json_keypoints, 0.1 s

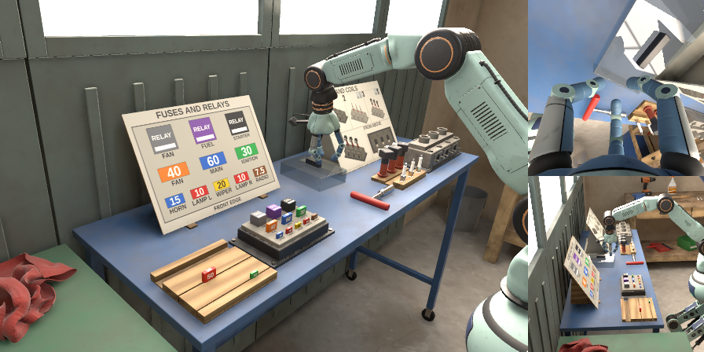R 562 -101 106, -1 -21 -98, -1 -98 21, 36, tips 0 -26 147, 23 13 146, -22 13 146. Base. Camera -95 867 507, 63 -67 -38, -72 -70 4
{"arm": {"points": [563.2, -75.9, 223.5, 561.9, -73.4, 100.3, 561.5, -128.1, 111.9], "thumb": [0.0, -26.0, 146.6], "index": [22.6, 13.0, 146.3], "middle": [-22.2, 13.0, 146.2]}, "base": [0.0, 0.0, 0.000]}

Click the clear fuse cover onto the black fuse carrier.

{"arm": {"points": [569.5, -79.8, 222.5, 568.3, -77.1, 99.3, 567.4, -132.0, 110.9], "thumb": [0.0, -26.3, 146.7], "index": [22.9, 13.2, 146.4], "middle": [-22.5, 13.1, 146.3]}, "base": [0.2, 0.0, 0.000]}
